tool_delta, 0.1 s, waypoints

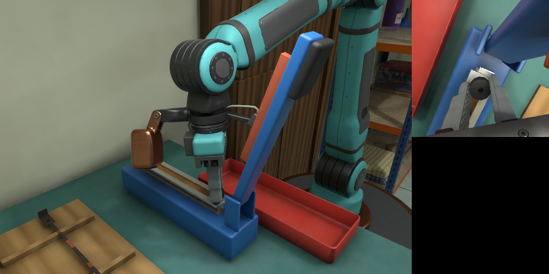R 18 340 480, 10 99 -9, -10 -8 -99, 25. Camera 442, 0 43 90, 100 0 0

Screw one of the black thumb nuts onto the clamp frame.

R500500499500500433509
